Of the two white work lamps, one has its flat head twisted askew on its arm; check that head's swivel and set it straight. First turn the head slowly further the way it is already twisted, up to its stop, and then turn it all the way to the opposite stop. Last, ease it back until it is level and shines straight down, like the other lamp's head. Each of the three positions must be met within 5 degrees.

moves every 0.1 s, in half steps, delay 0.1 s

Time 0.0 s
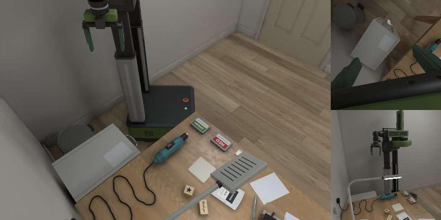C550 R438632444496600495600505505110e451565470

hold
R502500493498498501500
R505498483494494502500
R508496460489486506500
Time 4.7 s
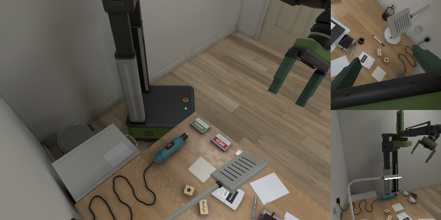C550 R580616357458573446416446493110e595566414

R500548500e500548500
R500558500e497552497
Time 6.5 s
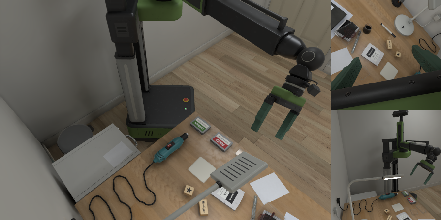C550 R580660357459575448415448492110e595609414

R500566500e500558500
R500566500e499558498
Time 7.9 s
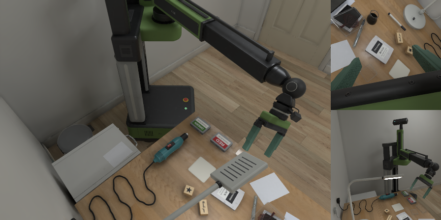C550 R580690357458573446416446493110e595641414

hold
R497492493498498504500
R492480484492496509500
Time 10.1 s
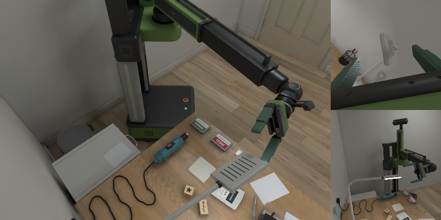C550 R564641335440500420463412528110e591641410

R478500469497500497500
R473500460496500495464
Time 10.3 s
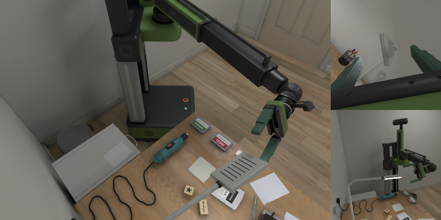C550 R563641334440500420462412528096e591641409

R469500456
R469502456499500496478
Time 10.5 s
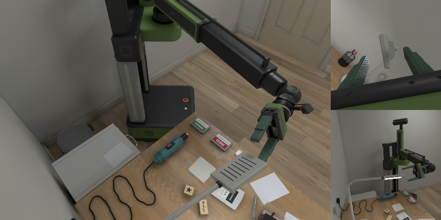C550 R561641330440500420461413529067e589641406

R471502461499498496500
R478500469499498496486
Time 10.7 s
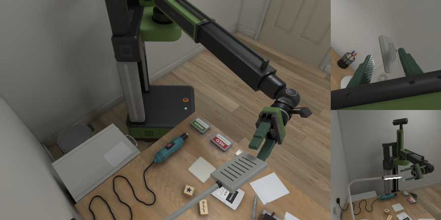C550 R558641327440500420461413530046e587641402

R484502480
R489502486500500497500
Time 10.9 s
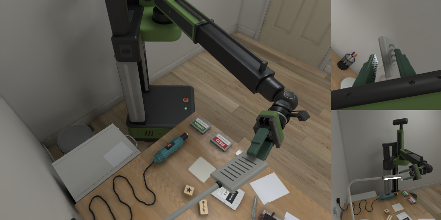C550 R556641324440500420460414530039e585641400

hold
hold
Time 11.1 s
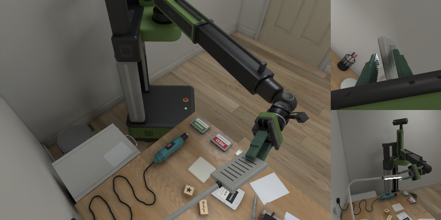C550 R555642322440501420459414530032e584641399

hold
R500500500500500500482
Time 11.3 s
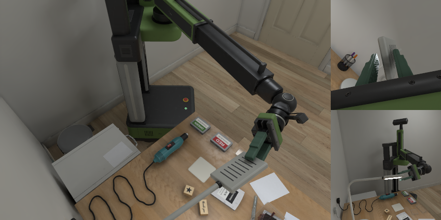C550 R555642322440501420458414530032e583641398

hold
hold
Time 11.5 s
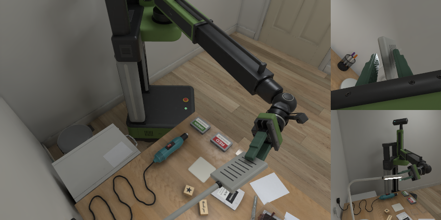C550 R555642322440501420458414530030e583641398

hold
hold
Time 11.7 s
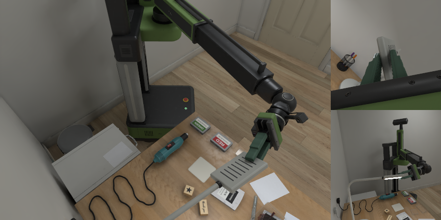C550 R554641322440500420459414530020e583641398

hold
hold
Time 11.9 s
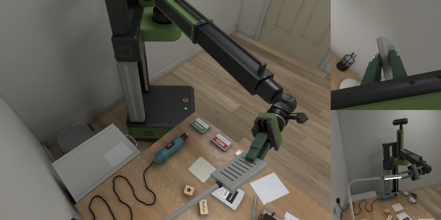C550 R554641322440500420459414531020e583641398

hold
R500504500499498496500
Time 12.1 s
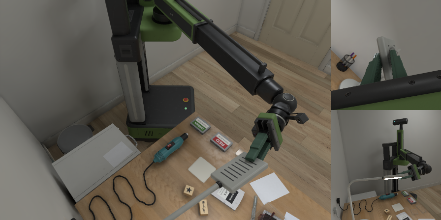C550 R554641322440500420459414531020e584641398

R500504500497498490500
R500504500494498487500
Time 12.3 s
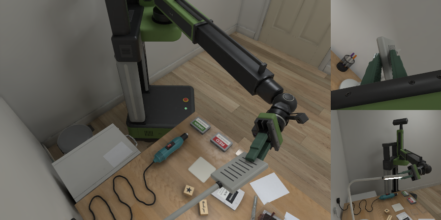C550 R555641322440500420459414531020e584641398

R501506502493500485500
R501506502492500484500
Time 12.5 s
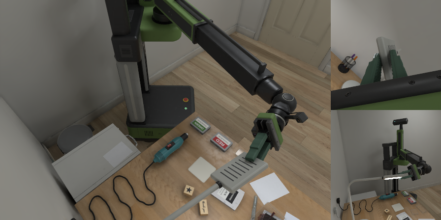C550 R554641322440500420456416533020e583641398

R501506502492500484500
R501506502492500484500
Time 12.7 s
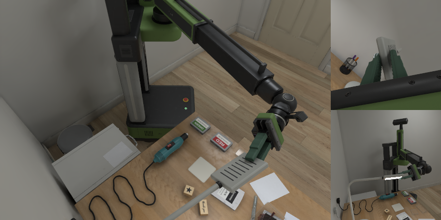C550 R555641322440500420454418535021e583641398

R501506502492498484500
R501506502492498484500
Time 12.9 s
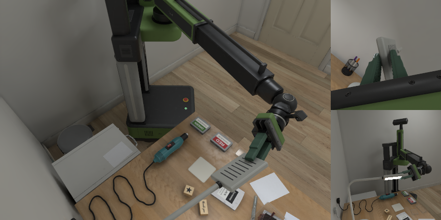C550 R555641322440500420450422538021e584641398

R500506500492498484504
R500506500492498484500
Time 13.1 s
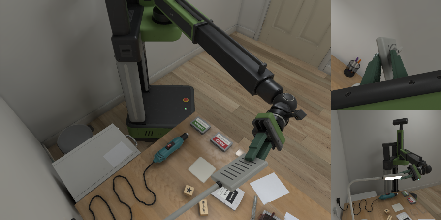C550 R555641322440500420448425540021e584641398

R500506500492498484500
R500506500492498484500
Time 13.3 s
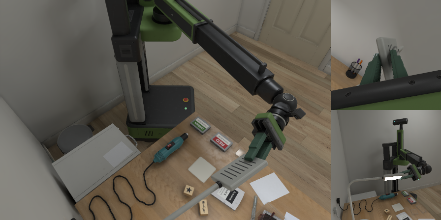C550 R555641322440500420446427541022e584641398

R500506500492498484500
R500506500492498484500
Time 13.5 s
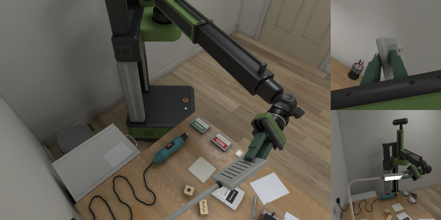C550 R555641322440500420442431544022e584641398

R500506500492498484504
R500506500492498484500
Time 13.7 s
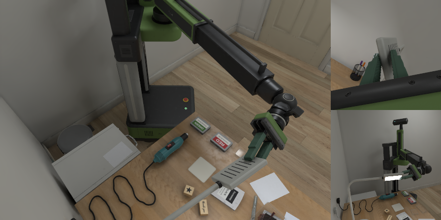C550 R555641322440500420440434545022e584641398

R500506500492498484500
R500506500493498485500
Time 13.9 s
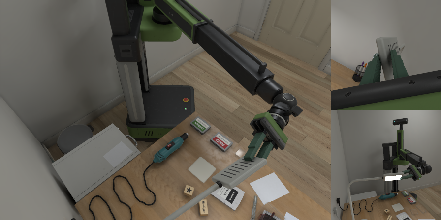C550 R555641322440500420437438547023e584641398

R500506500493498485500
R500506500494498487504
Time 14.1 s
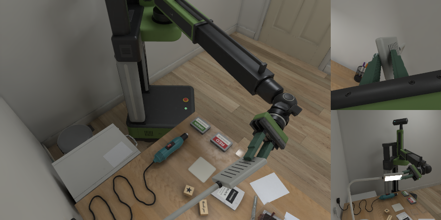C550 R555641322440500420436440548023e584641398

hold
hold
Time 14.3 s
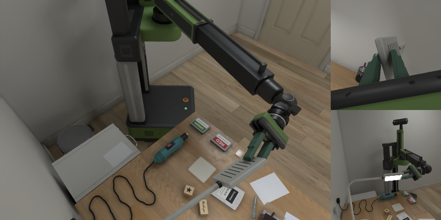C550 R555641322440500420435442549024e584641398

R502504499498498494504
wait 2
R502504499502498499500
R502504499505498503500
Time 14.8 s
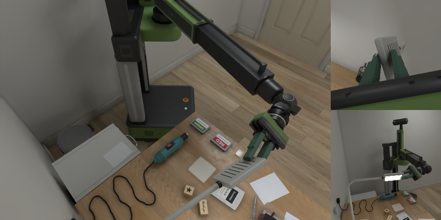C550 R555641322440500420435443549024e584641398

R502504499510498510500
R502504499515498516500
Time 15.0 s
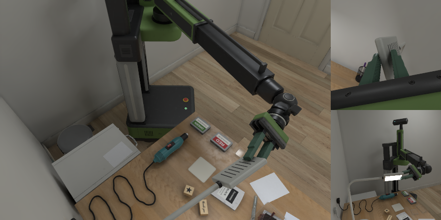C550 R555641322440500420436441549023e584641398

R502504499518498522500
R502504499521498526504
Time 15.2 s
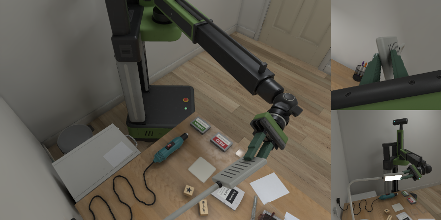C550 R555641322440500420438436546023e584641398

R502504499525496531500
R500504497527496533500
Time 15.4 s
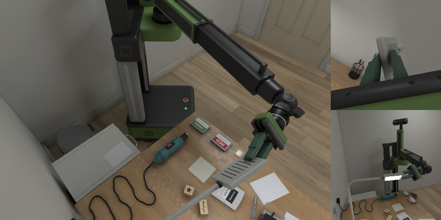C550 R555641322439500420442431544022e584641398

R499504498527496533504
R499506498525498531500
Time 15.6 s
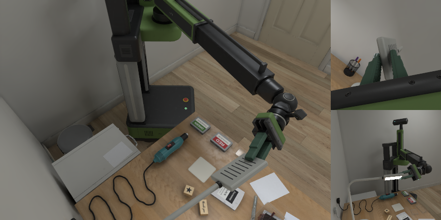C550 R555641322440500420450422537021e584641398

R499506498525498531500
R497506497525498531504
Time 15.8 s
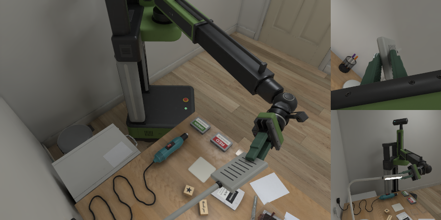C550 R555641322440500420456417533021e584641398

R499504498525498531500
R499504498525498531500
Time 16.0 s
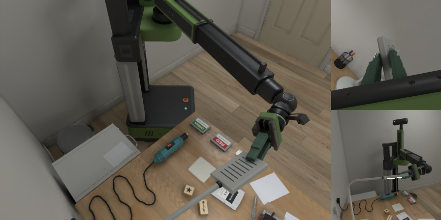C550 R555641322440500420465410526020e584641398

R500504497524498529504
R500504497524498529500
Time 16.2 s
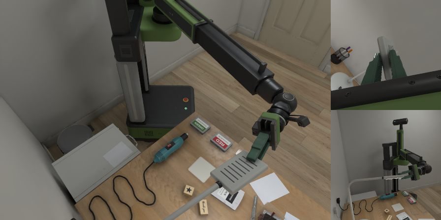C550 R555641322440500420471407521019e584641398

R500504497524498529504
R500504497524498529500
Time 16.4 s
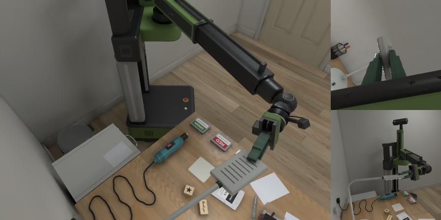C550 R555641322440500420482403513018e584641398

R500502497524498529504
R500500497522500531500
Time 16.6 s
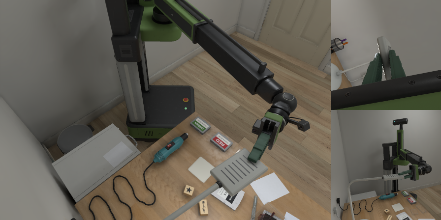C550 R555641322440500420490401507017e584641398

R500498497522500531504
R499496498522500531500
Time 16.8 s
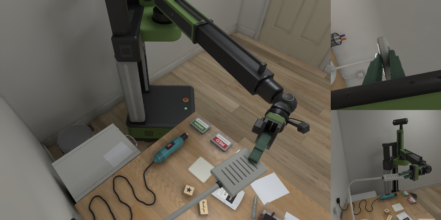C550 R555641322440500420499400501016e584641398

R499494498521500532500
R499494498521500532500
